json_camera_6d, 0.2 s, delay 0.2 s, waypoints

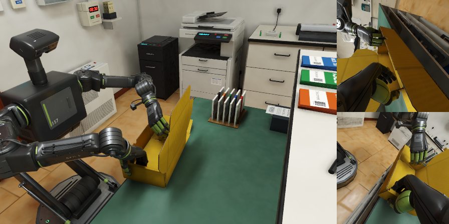R -134 214 853, 1 90 43, 39 -41 83, 4, tips 16 37 123, 22 56 124, 4 58 123, -12 58 121, -28 57 109. L -4 88 1020, 70 67 24, 21 -53 82, 27, tips 15 -26 124, 21 -68 125, 4 -68 125, -13 -70 121, -27 -70 109. Base. Camera 1460, -5 -85 -52
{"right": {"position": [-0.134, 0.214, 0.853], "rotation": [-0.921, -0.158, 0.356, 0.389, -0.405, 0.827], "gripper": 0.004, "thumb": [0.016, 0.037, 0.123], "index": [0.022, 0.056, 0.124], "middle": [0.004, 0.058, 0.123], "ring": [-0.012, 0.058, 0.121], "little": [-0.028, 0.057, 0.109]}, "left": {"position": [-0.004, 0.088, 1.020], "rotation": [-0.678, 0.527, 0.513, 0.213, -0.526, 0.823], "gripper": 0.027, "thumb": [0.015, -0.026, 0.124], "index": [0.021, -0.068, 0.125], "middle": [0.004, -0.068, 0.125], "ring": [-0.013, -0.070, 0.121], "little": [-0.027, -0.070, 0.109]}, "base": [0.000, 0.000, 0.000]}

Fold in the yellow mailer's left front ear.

{"right": {"position": [-0.135, 0.219, 0.856], "rotation": [-0.921, -0.166, 0.353, 0.390, -0.400, 0.829], "gripper": 0.000, "thumb": [0.020, 0.067, 0.108], "index": [0.020, 0.043, 0.119], "middle": [0.005, 0.054, 0.122], "ring": [-0.012, 0.054, 0.120], "little": [-0.028, 0.057, 0.109]}, "left": {"position": [-0.030, 0.052, 1.015], "rotation": [-0.697, 0.518, 0.496, 0.222, -0.502, 0.836], "gripper": 0.043, "thumb": [0.015, -0.017, 0.124], "index": [0.021, -0.077, 0.125], "middle": [0.004, -0.077, 0.125], "ring": [-0.012, -0.077, 0.121], "little": [-0.028, -0.079, 0.109]}, "base": [0.000, 0.000, -0.001]}
